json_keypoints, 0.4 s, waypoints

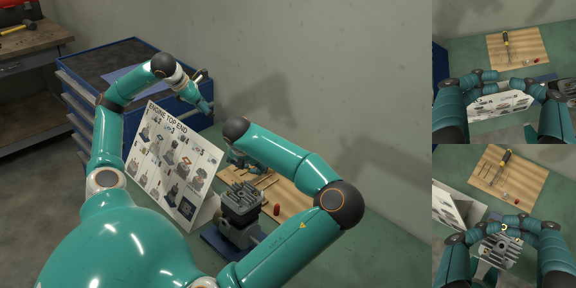R 446 27 277, 45 21 -87, 49 -87 5, 2, tips 0 -12 130, 12 6 129, -12 9 131. L 476 252 346, 56 -13 -82, -24 -97 -1, 15, tips 0 17 129, 12 -16 131, -12 -16 130. Base. Camera -200 -573 1017, 52 61 -60, 76 -65 0
{"right": {"points": [391.3, 2.2, 381.4, 440.3, 36.8, 276.9, 451.2, 17.6, 277.9], "thumb": [0.0, -11.6, 129.8], "index": [11.5, 5.6, 129.5], "middle": [-11.5, 9.4, 131.5]}, "left": {"points": [408.2, 268.2, 444.3, 471.8, 235.4, 346.3, 480.0, 269.6, 346.6], "thumb": [0.0, 16.7, 129.3], "index": [11.5, -15.5, 130.6], "middle": [-11.5, -15.5, 130.3]}, "base": [0.0, 0.0, 0.000]}

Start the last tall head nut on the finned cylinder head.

{"right": {"points": [339.6, -10.6, 376.9, 397.5, 3.9, 272.3, 400.5, -16.0, 273.2], "thumb": [0.0, -9.8, 128.1], "index": [11.5, 5.5, 129.5], "middle": [-11.5, 5.3, 129.5]}, "left": {"points": [408.6, 267.8, 444.5, 472.2, 235.0, 346.6, 480.4, 269.2, 346.8], "thumb": [0.0, 16.6, 129.3], "index": [11.5, -15.6, 130.6], "middle": [-11.5, -15.7, 130.3]}, "base": [0.1, 0.2, 0.000]}
